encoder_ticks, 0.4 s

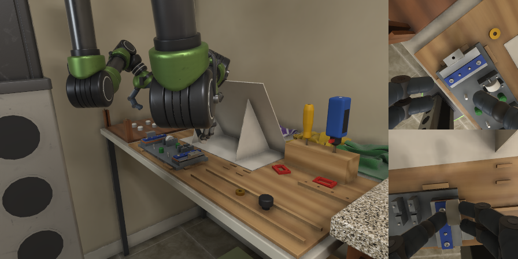R joints -42 5 98 29 -76 132, 386 127 107, 0 0 -100, 0 -100 0, 13, tips 0 -16 145, 12 14 147, -12 14 146. L joints 52 -8 121 43 -110 103, 327 422 159, 0 0 -100, 75 -66 0, 40, tips 0 29 129, 12 -28 131, -12 -28 131. Torso joints 739. Base. Camera -107 -554 366, 54 80 -28, 82 -57 -5
1567,2105,3163,2383,1187,3547,13,0,-16,145,12,14,147,-12,14,146,2642,1955,3425,2535,802,3218,40,0,29,129,12,-28,131,-12,-28,131,739,0,0,2048

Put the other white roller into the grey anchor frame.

1463,2189,3019,2344,1289,3612,0,0,-5,141,12,7,144,-12,8,144,2641,1954,3426,2535,802,3218,40,0,29,129,12,-28,131,-12,-27,131,739,0,0,2048
